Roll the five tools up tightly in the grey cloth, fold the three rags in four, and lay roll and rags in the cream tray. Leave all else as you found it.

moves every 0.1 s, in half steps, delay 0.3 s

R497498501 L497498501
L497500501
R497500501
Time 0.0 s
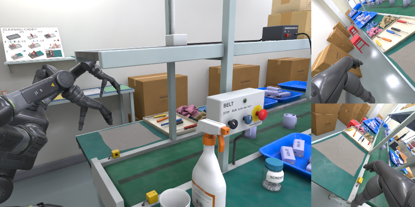C516 R432580457500600500586500552096t515488623i521606624m504606625r487607622l472604602e376549375 L426573571500600500414500448096t515512623i521394624m504394625r487393622l472396602e346553604

Re503486499 Le497496501
Re502478496 Le496490500
R498498499e503470495 L497498501e494484499
Re505470496 Le493486501
Re505464496 Le491482500
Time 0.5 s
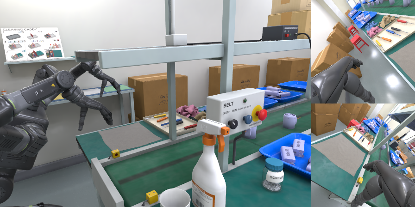C516 R432581457500600500586500552096t515488623i521606624m504606625r487607622l472604602e376548374 L426574571500600500414500448096t515512623i521394624m504394625r487393622l472396602e346552604

R499500502e505458496 L499502502e489478499
Re505454496 Le488474496
Re506450496 Le488472496
Re509446496 Le488472496
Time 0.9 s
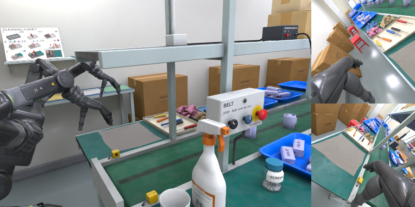C516 R432581457500600500586500552096t515488623i521606624m504606625r487607622l472604602e376541373 L426574571500600500414500448096t515512623i521394624m504394625r487393622l472396602e344548604

Re513442497 Le487470495
Re514440498 Le488468494
Re516442499 Le488468494
Re519444498 Le488468492
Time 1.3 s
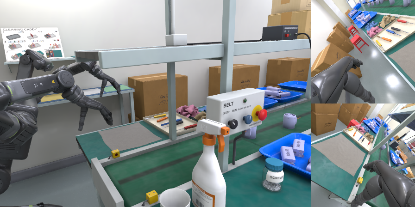C516 R432581457500600500586500552096t515488623i521606624m504606625r487607622l472604602e378530372 L426574571500600500414500448096t515512623i521394624m504394625r487393622l472396602e341542603

Re522448500 L497500501e488468492
Re524450501 Le489468490
Re527456500 Le491468491
Re528462498 Le491468491
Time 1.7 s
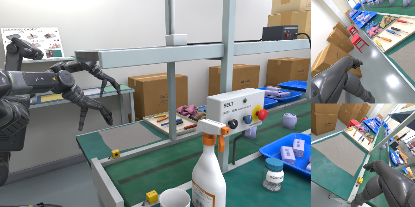C516 R432581457499600500586500552096t515488623i521606624m504606625r487607622l472604602e381519372 L426574571500600500414500448096t515512623i521394624m504394625r487393622l472396602e338535601

Re528468498 Le492470489
Re528474498 Le494470490
R497496501e527480496 L497496501e494472490
Re527484496 Le494472490
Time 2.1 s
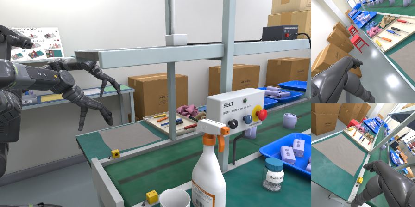C516 R432581457499600500586500552096t515488623i521606624m504606625r487607622l472604602e386511372 L426574571500600500414500448096t515512623i521394624m504394625r487393622l472396602e336529600

Re525488495 Le494470490
Re524490497 L497498501e495470488
Re521490497 Le497472489
Re519488498 Le497472489
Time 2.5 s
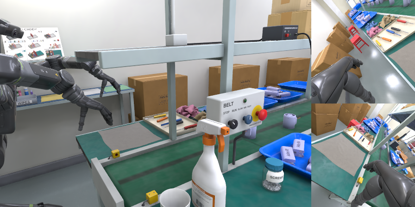C516 R432581457500600500586500552096t515488623i521606624m504606625r487607622l472604602e392507371 L426574571500600500414500448096t515512623i521394624m504394625r487393622l472396602e335523597

Re515486501 L497498501e497476489
R497496501e511486501 Le497480492
R496496500e508488502 Le498484495
R497494501e506488501 L497496501e497486496
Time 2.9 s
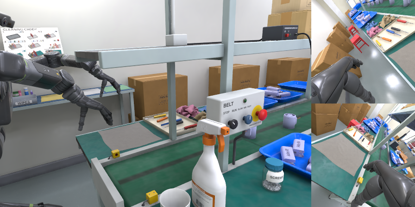C516 R432581457500600500586500552096t515488623i521606624m504606625r487607622l472604602e395505371 L426574571500600500414500448096t515512623i521394624m504394625r487393622l472396602e334517595

Re504490502 Le496488495
L496496500
hold
hold
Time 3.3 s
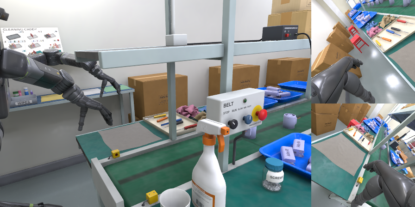C516 R432581457500600500586500552096t515488623i521606624m504606625r487607622l472604602e397502371 L426574571500600500414500448096t515512623i521394624m504394625r487393622l472396602e334514594

hold
R493494510500496500500 L482494504t500497501i500503501m500503500r500503500l500502501
R489492521500492500500 L466496510t500492501i500508501m500509500r500509500l500506503
R485490537501488498500 L444496517t500488501i500511501m500512500r500512500l500508504
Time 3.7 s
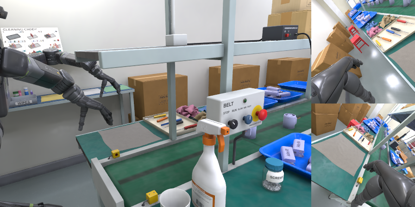C516 R432581457500600500586500552096t515488623i521606624m504606625r487607622l472604602e397503371 L426574571500600500414500448096t515512623i521394624m504394625r487393622l472396602e334514594

R484488545499484497500 L431498521t500488500i500512500m500512500r500512500
R481490551500482500500 L423498524t500489500i500511500m500512500r500512500l500504502e434496533
R481490551500480500500 L421500523t500488500i500511500m500512500r500512500l501507503e434494529
R483490552500480500500 L422498521t500486500i500512500m500512500r500512500l501512503
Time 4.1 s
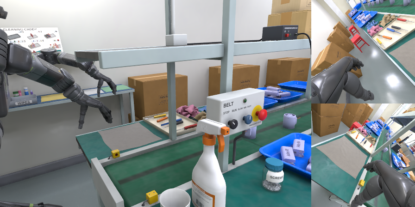C516 R430579463500600500581500558096t515488623i521606624m504606625r487607622l472604602e401498377 L416573573500600500414500448079t515500624i521406626m504406625r488405622l472403606e326514599

R484490550500482500500 L423500519t500498500i500499500m499500500r500505500
R482488549502482501500 L424498522t500489499i500504499m500502499r500505500l500509500
R482488549503482499500 L424498522t499500500i500503500m500503500r500502500l499500500
R481490551501480498500 L422498521t500497500r500503500l500504500
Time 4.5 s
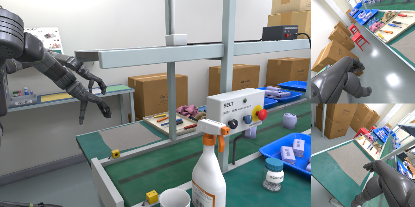C516 R427578473500600499573501568096t515488623i521606624m504606625r487607622l472604602e406491387 L401574577500600500414500448053t515487624i521418626m504418625r488419622l473415610e312514605

R481490551500482500500 L423498519t500500501i500504500m500504500r500502500l500503500
R482490549500482500500 L422498521t501488499i500506500
R484488550500482500500 L422498521500500500500t502475495i500512498m500505499e415506504
R484490550503480499500 L422500521t500501500i500499500m500501500e413506498
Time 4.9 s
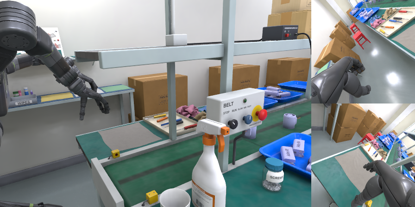C516 R423576483500600500563500577096t515488623i521606624m504606625r487607622l472604602e410486397 L386574581500600500414500448048t515484625i521422625m504421625r488422622l473420609e296516608

R483490547502482501500e511494539 L427498519
R487492538500486500500e512502529 L438498516i500494501
R490494529500490500500e511506519 L454500510
R495494515 L475498505
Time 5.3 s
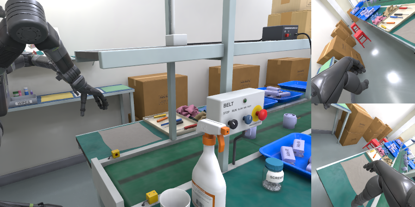C516 R420575493500600500553500585096t515488623i521606624m504606625r487607622l472604602e412483406 L371574586501600500414501448038t515477624i521425625m504424625r488422622l473421609e278517608

hold
R501498498
hold
hold
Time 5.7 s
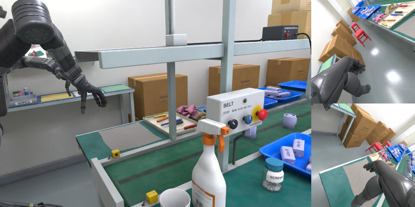C516 R418574497500600500549500587096t515488623i521606624m504606625r487607622l472604602e413484409 L364574587500600500414500448044t515483625i521423625m504423625r488422622l473421609e271519607

R499498497500498500500
hold
L501496498
hold
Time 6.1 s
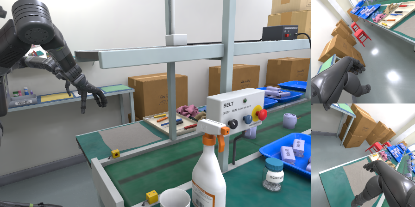C516 R419574497500600500548500587096t515488623i521606624m504606625r487607622l472604602e413484409 L365574587500600500414500448044t515483625i521423625m504423625r488422622l473421609e271519607

hold
L498496499
hold
hold
B500501498
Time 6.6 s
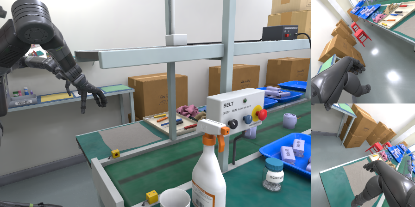C516 R419574497500600500548500588096t515488623i521606624m504606625r487607622l472604602e413484409 L365574587500600500414500448044t515483625i521423625m504423625r488422622l473421609e271519607

B501506490
B502512480
B503519469
B504525459
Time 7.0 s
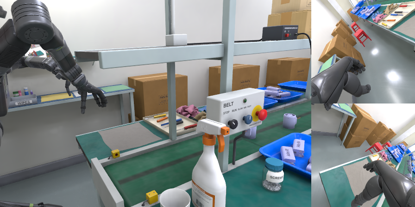C516 R419574497500600500549500587096t515488623i521606624m504606625r487607622l472604602e412484409 L365574587500600500414500449044t515483625i521423625m504423625r488422622l473421609e272519608

B506530449
B507534442
B508538435
B509542429
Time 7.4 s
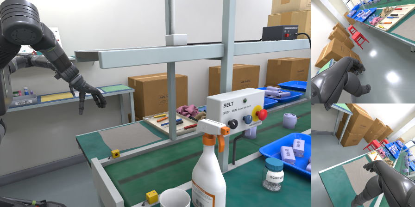C516 R417574494500600500557500582096t515488623i521606624m504606625r487607622l472604602e400484407 L373574589500600500409500458044t515483625i521423625m504423625r488422622l473421609e285519621

B510544425
B510546422
B510546421
B510546422
